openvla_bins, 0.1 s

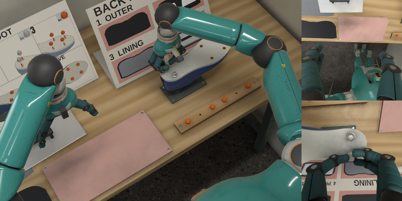R 53 -113 1524, 3 52 85, -85 47 -26, 7, tips 0 -14 130, 12 9 131, -12 11 131. L -207 62 1177, 4 52 85, 85 -46 24, 126, tips 0 75 145, 12 -74 147, -12 -74 147. Base. Camera 1386, -4 -52 -85

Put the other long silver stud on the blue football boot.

128 128 128 128 128 128 0 128 128 128 128 128 128 128 128 128 128 128 128 128 128 128 255 128 128 128 128 128 128 128 128 128 128 128 128
